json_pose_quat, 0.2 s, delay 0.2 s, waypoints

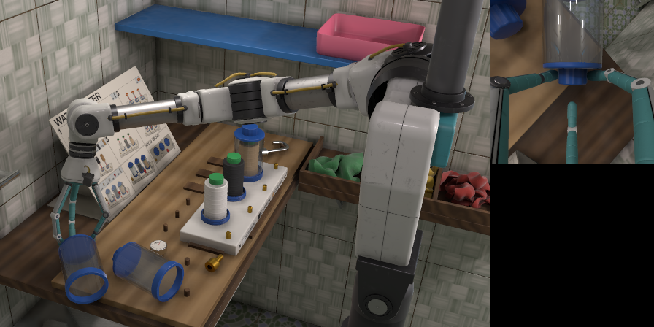R 695 -63 846, -3 32 -95, 96 26 5, 52, tips 0 -30 201, 25 16 201, -32 19 199. Base. Camera -25 841 1702, 29 -82 -50, -93 -36 5
{"arm": {"position": [0.695, -0.063, 0.846], "rotation": [0.111, -0.597, -0.786, -0.119], "gripper": 0.052, "thumb": [0.000, -0.030, 0.201], "index": [0.025, 0.016, 0.201], "middle": [-0.032, 0.019, 0.199]}, "base": [0.000, 0.000, 0.000]}

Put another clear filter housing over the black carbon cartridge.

{"arm": {"position": [0.666, -0.033, 0.902], "rotation": [0.067, -0.595, -0.793, -0.114], "gripper": 0.037, "thumb": [0.000, -0.026, 0.200], "index": [0.020, 0.012, 0.199]}}
